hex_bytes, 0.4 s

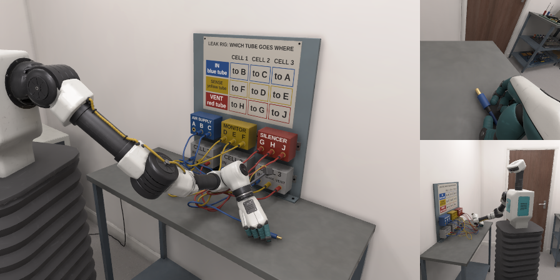R 187 640 820, 36 93 5, 14 0 -99, 11, tips 17 28 106, 17 65 108, 7 44 74, -10 40 66, -21 39 60. Base. Camera 636, 0 36 93, 100 -1 0

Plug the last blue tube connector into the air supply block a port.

806805803800800800E6080B82B7F98057E77FC800800800800800800800800800800800800
